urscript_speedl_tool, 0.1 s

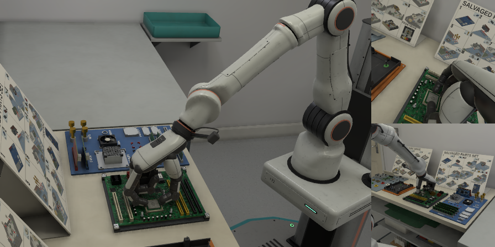R 0 772 924, 7 97 -23, -96 0 -29, 12, tips 24 43 155, 24 91 157, 9 62 105, -14 57 94, -30 55 84. Base. Camera 791, 5 49 87, 99 -11 0

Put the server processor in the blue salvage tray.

speedl(in_tool([0.000, 0.000, 0.000, 0.00, 0.00, 0.00]), a=5)
rq_move(240)
set_thumb([0.002, 0.040, -0.003])
set_index([0.015, -0.049, -0.001])
set_middle([0.000, 0.000, 0.000])
set_ring([0.000, 0.000, 0.000])
set_little([0.000, 0.000, 0.000])
set_base([0.000, 0.000, 0.00])
